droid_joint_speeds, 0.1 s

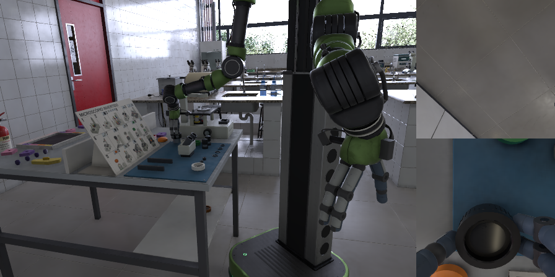R joints 43 2 74 -42 -74 -86, 315 -532 55, 0 0 -100, 57 82 0, 46, tips 0 -31 144, 12 32 147, -12 32 146. L joints 41 33 50 -27 -113 -45, 443 593 176, 0 0 -100, -100 0 0, 126, tips 0 75 145, 12 -74 147, -12 -74 147. Torso joints 819. Base. Camera 889 856 438, -47 -84 -27, -87 50 -4

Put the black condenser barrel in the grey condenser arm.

[0.29, -0.21, 0.89, 0.09, -0.39, -0.72, 0.75, 0.000, 0.000, 0.000, 0.000, 0.000, 0.000, 0.000, 0.000, 0.000, 0.00, 0.00, 0.00, 0.00, 0.00, 0.00, 0.00, 0.000, 0.000, 0.000, 0.000, 0.000, 0.000, 0.000, 0.000, 0.000, 0.000, 0.000, 0.000, 0.00]
